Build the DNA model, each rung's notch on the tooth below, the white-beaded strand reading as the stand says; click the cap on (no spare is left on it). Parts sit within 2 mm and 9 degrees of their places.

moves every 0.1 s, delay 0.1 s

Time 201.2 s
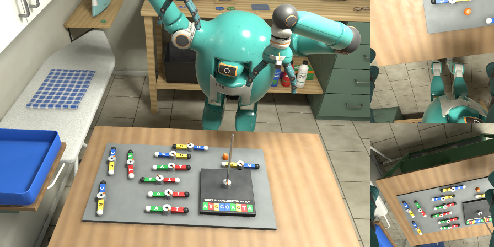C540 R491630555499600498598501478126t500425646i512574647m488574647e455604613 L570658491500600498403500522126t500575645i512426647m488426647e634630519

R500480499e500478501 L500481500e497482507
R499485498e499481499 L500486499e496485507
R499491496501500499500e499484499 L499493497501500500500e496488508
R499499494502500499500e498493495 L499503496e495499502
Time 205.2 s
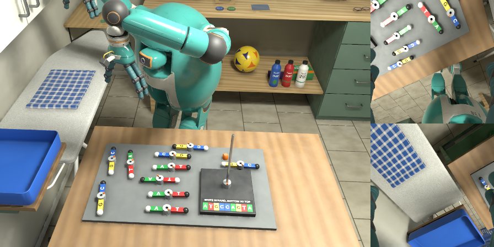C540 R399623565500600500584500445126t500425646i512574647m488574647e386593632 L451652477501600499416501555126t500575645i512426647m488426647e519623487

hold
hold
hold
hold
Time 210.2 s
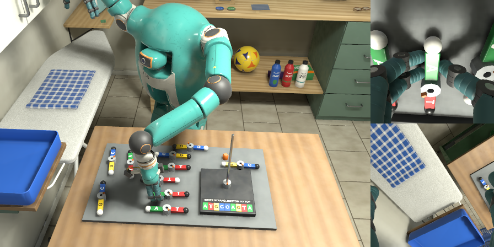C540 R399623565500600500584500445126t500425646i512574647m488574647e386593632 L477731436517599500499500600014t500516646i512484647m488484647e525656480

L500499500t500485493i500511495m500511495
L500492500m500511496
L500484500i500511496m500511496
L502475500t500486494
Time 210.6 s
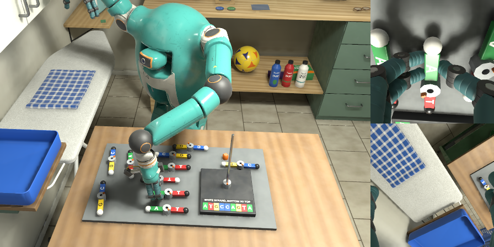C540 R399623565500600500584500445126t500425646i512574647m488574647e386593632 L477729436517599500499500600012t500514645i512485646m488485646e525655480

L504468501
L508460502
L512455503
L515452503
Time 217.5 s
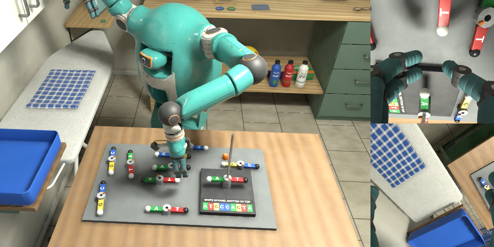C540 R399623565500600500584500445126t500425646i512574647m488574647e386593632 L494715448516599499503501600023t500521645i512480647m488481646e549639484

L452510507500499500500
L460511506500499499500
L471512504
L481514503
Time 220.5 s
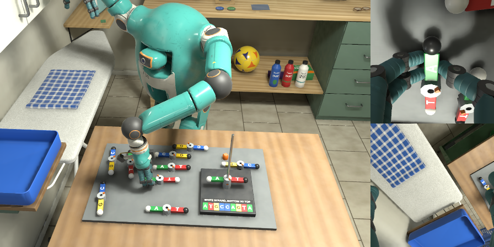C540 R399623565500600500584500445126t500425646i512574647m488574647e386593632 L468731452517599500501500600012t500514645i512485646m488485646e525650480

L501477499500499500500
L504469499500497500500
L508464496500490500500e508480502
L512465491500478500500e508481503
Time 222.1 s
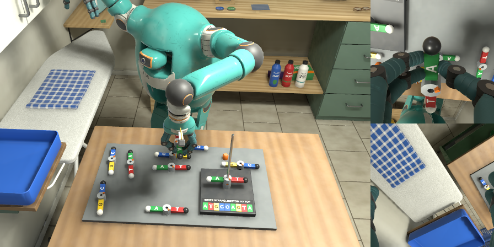C540 R399623565500600500584500445126t500425646i512574647m488574647e386593632 L497681440498599514402501479012t500514645i512485646m488485646e550628487

L525475503500461499500
L526475504500461500500
L527476505500461500500
L527478506500461499500
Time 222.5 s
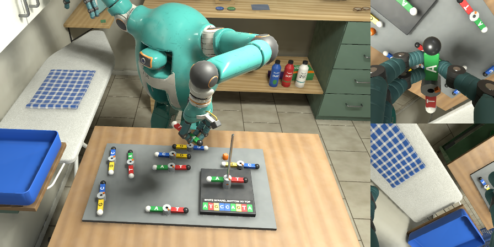C540 R399623565500600500584500445126t500425646i512574647m488574647e386593632 L507672442491599510426500433012t500514645i512485646m488485646e559625492

L527480507501461499500
L528482508501461499500
L528485508500461499500
L528488508500461499500
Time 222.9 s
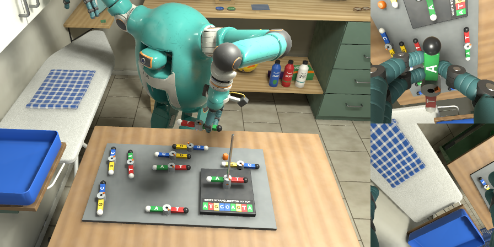C540 R399623565500600500584500445126t500425646i512574647m488574647e386593632 L519663445488599504476501403012t500514645i512485646m488485646e570624498

L528493508501461499500
L528497507501461499500
L527501505501464500500
L528504503501471500500
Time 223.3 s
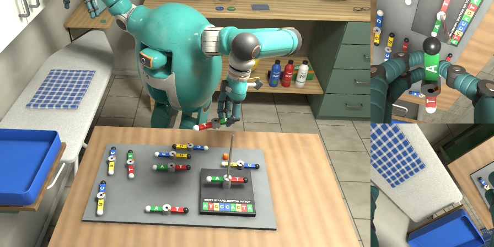C540 R399623565500600500584500445126t500425646i512574647m488574647e386593632 L531660448489599497533501406012t500514645i512485646m488485646e580626506

L526506501501481500500
L522506499500491500500
L514506498
L505505499
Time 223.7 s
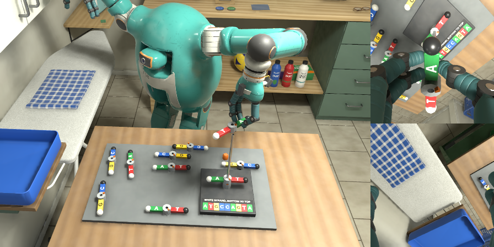C540 R399623565500600500584500445126t500425646i512574647m488574647e386593632 L542663448489599495555501416012t500514645i512485646m488485646e587628511

L501503500
hold
Lm500513495
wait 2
L500504499501501501500
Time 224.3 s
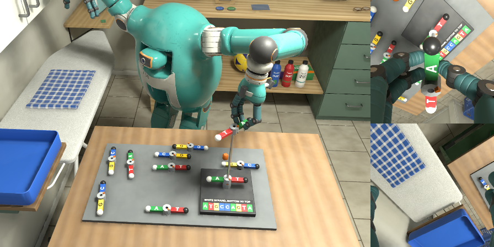C540 R399623565500600500584500445126t500425646i512574647m488574647e386593632 L543664448490599495555501416012t500514645i512485646m488485646e587629512

L500507499501502503500
L500509499
L500510500
L500511500
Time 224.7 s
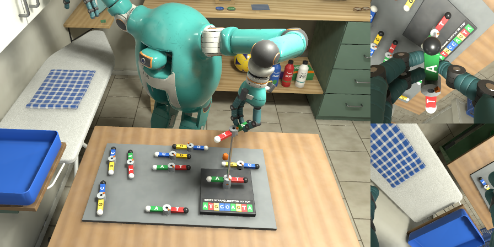C540 R399623565500600500584500445126t500425646i512574647m488574647e386593632 L543666448487599496553503415012t500514645i512485646m488485646e588629512

L500512500
L500518500
L500525500500500501500
L500533500
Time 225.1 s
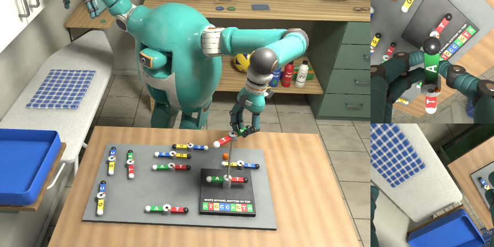C540 R399623565500600500584500445126t500425646i512574647m488574647e386593632 L543674448487599496553503415012t500514645i512485646m488485646e590630513

L500539500
L500541501
L500542501
L500542500499500501500
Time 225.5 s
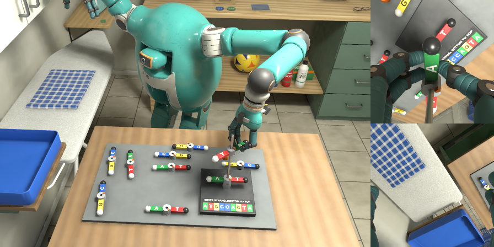C540 R399623565500600500584500445126t500425646i512574647m488574647e386593632 L543689448486599496553504415012t500514645i512485646m488486646e591632514

L500541500
L500538500
L500532500
L500523500
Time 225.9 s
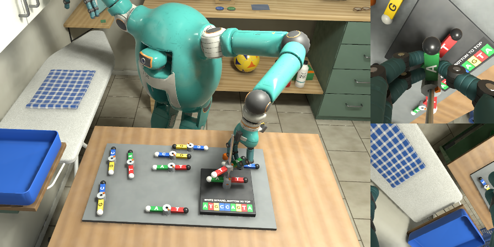C540 R399623565500600500584500445126t500425646i512574647m488574647e386593632 L543707448485599496553504415012t500514645i512485646m488486646e590633513

L500515500
L500510500
L500507500
hold
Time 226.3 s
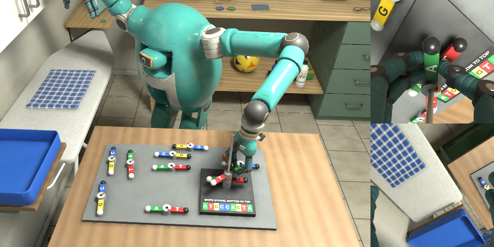C540 R399623565500600500584500445126t500425646i512574647m488574647e386593632 L543715448485599495553504415012t500514645i512485646m488486646e589634512

L500501500
hold
hold
Re497502498 Lt500493497i500506498m500507497
Lt500501500i500501500m500501500
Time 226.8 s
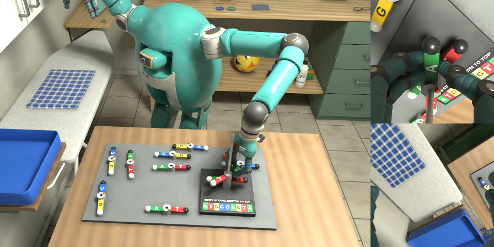C540 R399623565500600500584500445126t500425646i512574647m488574647e386593632 L543716448485599495553504415012t500514645i512485646m488486646e589634511

Lt500502500i500498500m500499500
Lt500502500i500497500m500497500
Lt500503500i500496500m500496500
hold
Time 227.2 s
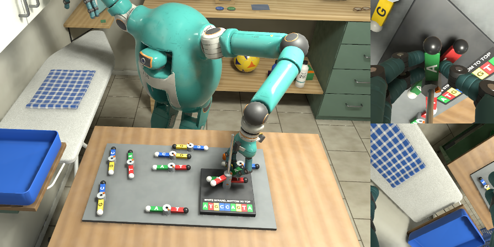C540 R399623565500600500584500445126t500425646i512574647m488574647e385593632 L543716448485599495553504415016t500517645i512483647m488484647e589634511

Lt500503500i500499500
hold
L501495501t500502500m500499500
L504487503
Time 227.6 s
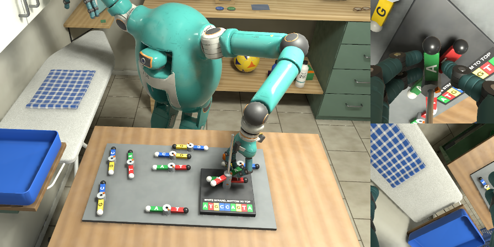C540 R399623565500600500584500445126t500425646i512574647m488574647e385593632 L543716448485599495553504415022t500520645i512480647m488481647e589634511

L505482504
L506482504
L505485507
L505490514500499500500
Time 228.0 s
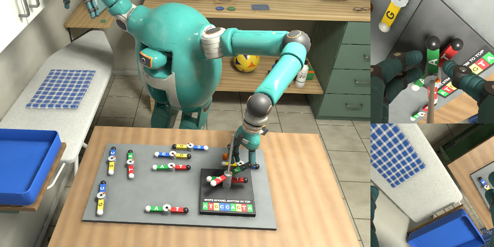C540 R399623565500600500584500445126t500425646i512574647m488574647e385593632 L545708451485599495553504415023t500521645i512480647m488480647e592633516

L504496524500497500500
L505500533500496500500
L504503541500494500500
L500505545500491500500e517501533
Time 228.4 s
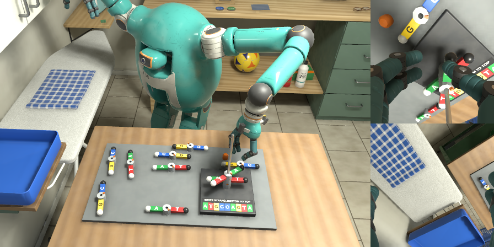C540 R399623565500600500584500445126t500425646i512574647m488574647e385593632 L547707464486599494558503419023t500521645i512480647m488480647e599632527

L492506541500489500500e512502526
L483506532500490500500
L471507521501491500500
L459506509500489500500
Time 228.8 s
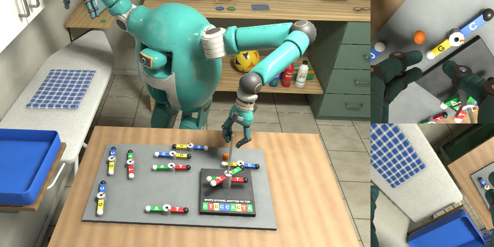C540 R399623565500600500584500445126t500425646i512574647m488574647e385594631 L542709478487599491568503427023t500521645i512481647m488480647e602632534

L452507498500488500500
L449508489500487500500
L448507481500486500500
L450506476499486500500
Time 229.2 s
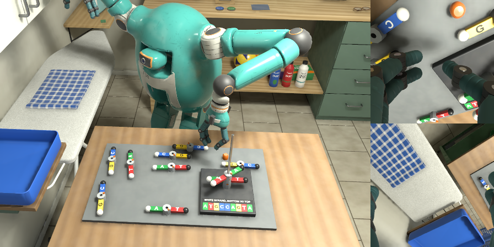C540 R399623565500600500584500445126t500425646i512574647m488574647e385593632 L521712476489599489580502441023t500521645i512480647m488480647e593632518

L450506474499486500500e455504455
L449505475500486500500
L449503478499487500500
L448504480499487500500
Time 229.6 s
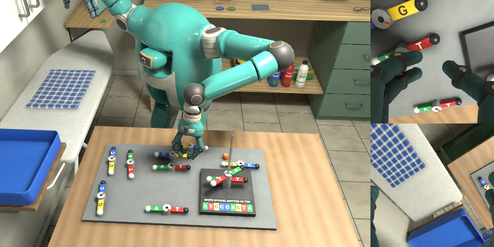C540 R399623565499600500584500445126t500425646i512574647m488574647e385593632 L498715465492599487591502459023t500521645i512481647m488480647e574634497

L447502481499486500500
L447501483499486500500e445504479
L446502483499487500500e444503484
L446502483500487500500
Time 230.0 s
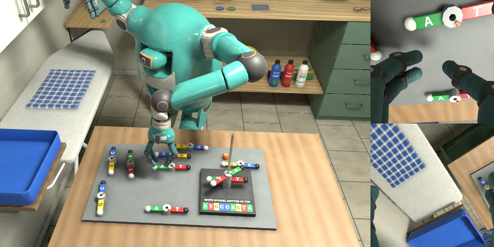C540 R399623565500600500584500445126t500425646i512574647m488574647e385593631 L472716455496599484598501481023t500521645i512481647m488480647e545637483

L446501483500487500500
L447502483499487500500
L447503484499487500500
L447504483499488500500
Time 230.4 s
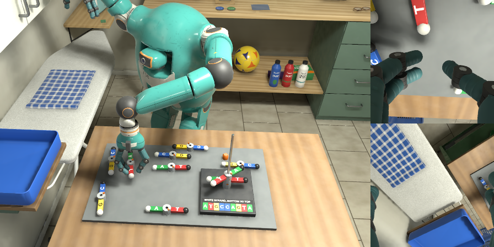C540 R399623565499600500584500445126t500425646i512574647m488574647e385593632 L452717449500599484600500498023t500521645i512480647m488480647e525641481

L452506484499491500500
L459508487500495500500
L470511490499497500500
L481513493499499500500
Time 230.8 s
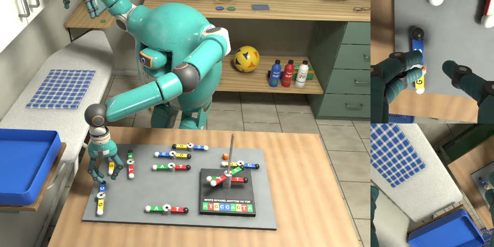C540 R399623565500600500584500445126t500425646i512574647m488574647e385593632 L432720443502599485599499510023t500521645i512480647m488480647e499648486

L490510495
hold
hold
hold
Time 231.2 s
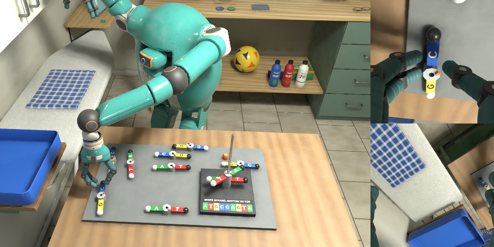C540 R399623565500600500584500445126t500425646i512574647m488574647e385593632 L428723441502599484599499511023t500521645i512481647m488480647e490653490

hold
L500507500
L500513499
L500516499500499500500
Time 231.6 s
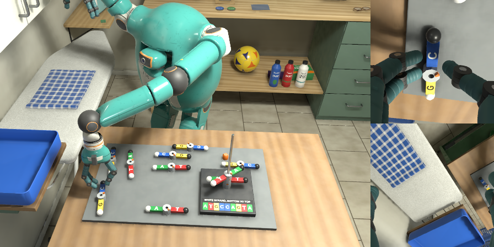C540 R399623565500600500584500445126t500425646i512574647m488574647e385593632 L428725441502599484599499510023t500521645i512480647m488480647e490654490

L499515499
L500512500
L500508500
L500503500
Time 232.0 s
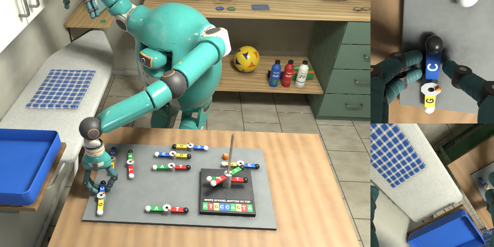C540 R399623565500600500584500445126t500425646i512574647m488574647e385593632 L428731441503599484599499511023t500521645i512481647m488480647e489658490

hold
Li500499500
hold
Lt500497500i500504500m500504500
Lt500496500m500505500
Lt500496500m500505500
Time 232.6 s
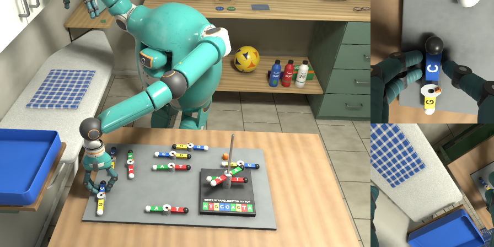C540 R399623565500600500584500445126t500425646i512574647m488574647e385593632 L428731441502599484599500511021t500520645i512481646m488482647e489658490

Lt500496500i500505500m500505500
Lt500496500i500505500m500505500
Lt500501500i500506500m500501500
Li500506499
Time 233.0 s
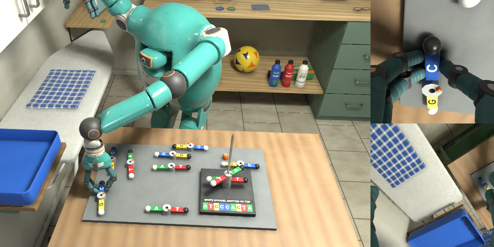C540 R399623565500600500584500445126t500425646i512574647m488574647e385593632 L428731441502599484599500511015t500516646i512483647m488485647e489658490

Li500507499
Li500507499
hold
Li500502499m500502499
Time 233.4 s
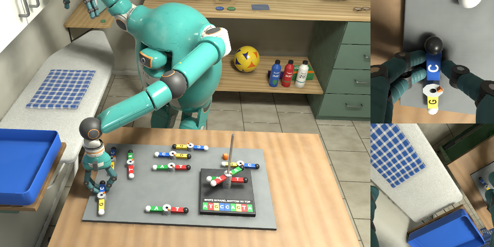C540 R399623565500600500584500445126t500425646i512574647m488574647e385593632 L428731441502599484599500511016t500518646i512485647m488486647e489658490

Lt500493498i500506498m500506498
Lt500488496i500510496m500510497
Lt500485494i500513495m500512496
L501500500
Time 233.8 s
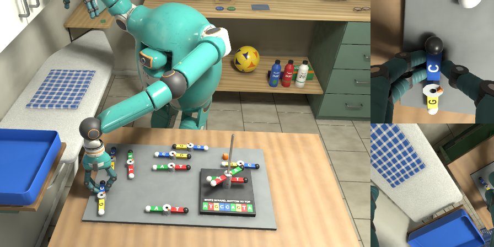C540 R399623565500600500584500445126t500425646i512574647m488574647e385593632 L428731441502599484599500511013t500517645i512486647m488487647e489658490

L501493500t500486494i500513495m500512495
L501483500t500488495i500511496m500510496
L505474500t500490497i500509497m500508497
L513471501500501500500
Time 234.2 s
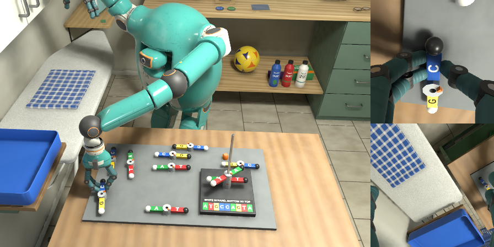C540 R399623565500600500584500445126t500425646i512574647m488574647e385593632 L428728441502599484599499511012t500516645i512487647m488488647e490656490

L525468502500503500500t500490496
L536467503501504500500
L544467504501506500500t500489495
L547468505501508500500t500487495i500511496m500510496
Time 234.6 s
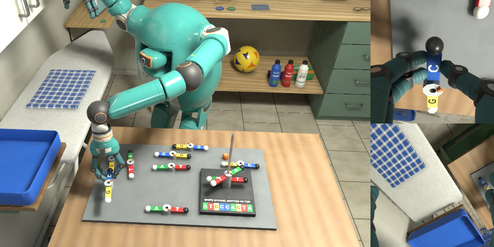C540 R399623565500600500584500445126t500425646i512574647m488574647e385593632 L438714442502599483600500508012t500517645i512487647m488488647e504645484

L548469505501508500500t500486494i500512495m500511495
L548469505501508500500m500512495
L548469504502508500500
L549469504502508500500
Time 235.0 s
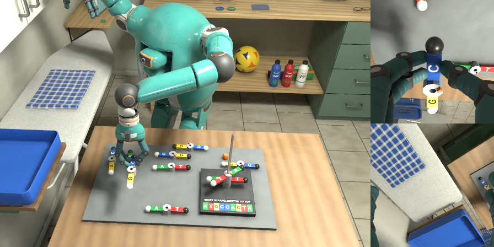C540 R399623565500600500584500445126t500425646i512574647m488574647e385593632 L459700444499599484600500496012t500517645i512487647m488488646e529635482

L549469504501508500500e548484512
L548469504501508500500t500488495i500510496m500510496e545484515
L549469504501508500500t500489496i500509497m500509497e542488516
L548470504501508500500t500488495i500510496m500510496
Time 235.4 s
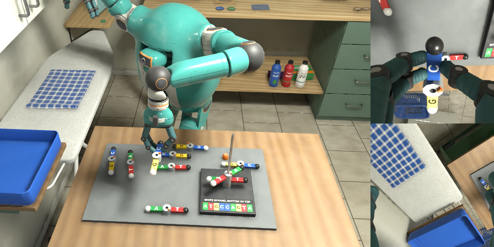C540 R399623565500600500584500445126t500425646i512574647m488574647e385593632 L481686446497599485599501484012t500517645i512487647m488488646e550628487

L548469504501508500500t500486494i500512495m500511495
L549470504501508499500t500488495i500511496m500510496
L550472504502508499500t500489496i500509497m500509497
L550474503501507500500t500488495i500510496m500510496
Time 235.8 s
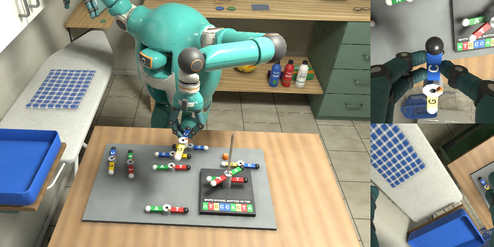C540 R399623565500600500584500445126t500425646i512574647m488574647e385593632 L502673448495599487596501472012t500517645i512487647m488488646e568626496

L551479504501505500500t500489496i500509497m500509497
L550484505t500490497
L545490504
L538496503t500490496
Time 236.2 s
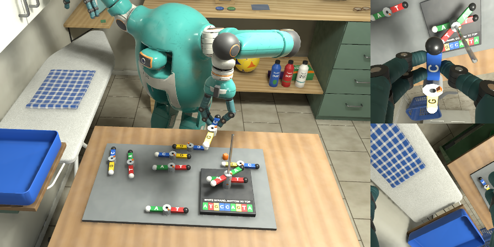C540 R399623565500600500584500445126t500425646i512574647m488574647e385594632 L524663450494599489593502464012t500517645i512487647m488488647e581627505

L529501502
L520503502
L510504501
L503504500
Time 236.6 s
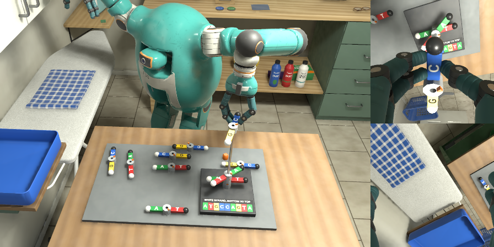C540 R399623565500600500584500445126t500425646i512574647m488574647e385594632 L538663451494599489594502465012t500517645i512487647m488488647e588629512

hold
hold
hold
L499503500500501500500
L498506500
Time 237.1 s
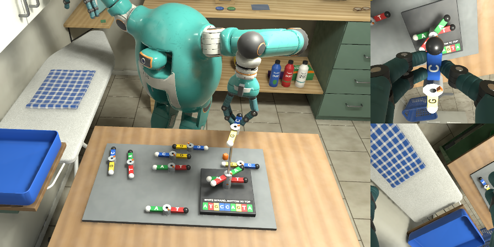C540 R399623565500600500584500445126t500425646i512574647m488574647e385593632 L538664451494599489593502465012t500517645i512487647m488488647e588629512

L498508501500501501500
L499508501
L500509500
L500510500
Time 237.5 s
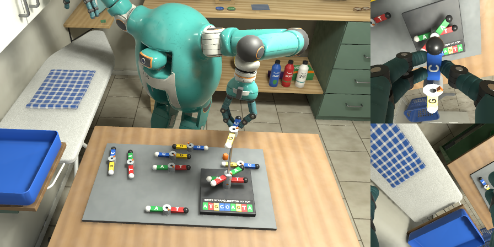C540 R399623565500600500584500445126t500425646i512574647m488574647e385593632 L538667452493599489593502463012t500517645i512487647m488488647e589629513

L500513500
L500518500
L500526500499500500500
L500533500
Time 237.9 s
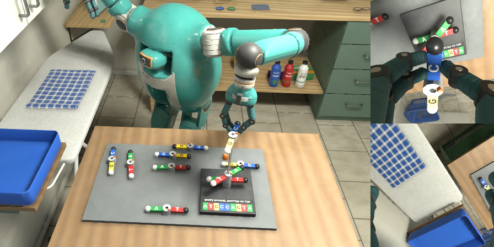C540 R399623565500600500584500445126t500425646i512574647m488574647e385593632 L538674452493599489593502463012t500517645i512487647m488488647e590630514

L500538501
L500541501
L500541500t500489495m500509496
L500539500499500500500t500487495i500510496m500510496
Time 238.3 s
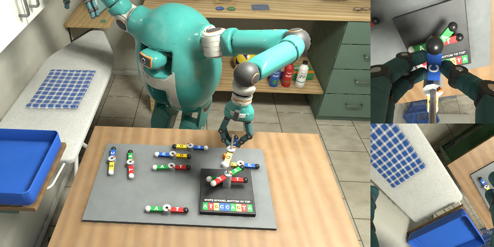C540 R399623565500600500584500445126t500425646i512574647m488574647e385593632 L538689452493599489593502463012t500517645i512487647m488488647e591631515

L500536501t500486494i500511495m500511495
L500530500t500485494i500512495m500512495
L500522500t500488495i500510496m500510496
L500514500t500489496i500509497m500509496
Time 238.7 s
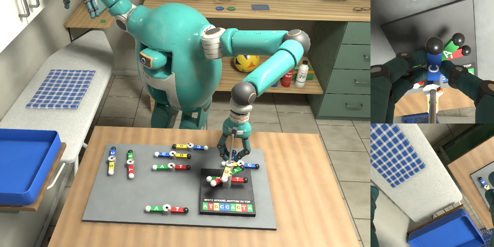C540 R399623565500600500584500445126t500425646i512574647m488574647e385593632 L538705452493599488593502463012t500517645i512488647m488488647e591632514

L500509500t500490496i500508497m500508497
L500506500
L500503500
hold
